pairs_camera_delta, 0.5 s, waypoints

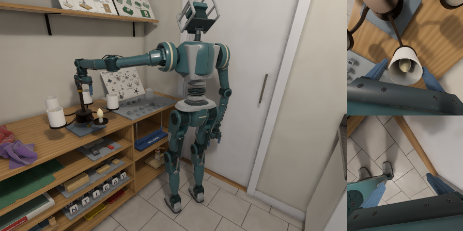R 376 264 1765, -4 91 41, 88 -16 45, 110. L -639 -165 1362, -4 91 41, -96 -15 23, 88. Base. Camera 1421, 5 -91 -41

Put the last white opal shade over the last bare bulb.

R: position x=+0 y=+0 z=+0 | L: position x=+3 y=-42 z=-18 rotation rx=+0.0 ry=+0.5 rz=+0.2 | base forward=+0 left=+0 turn_left=+0.0
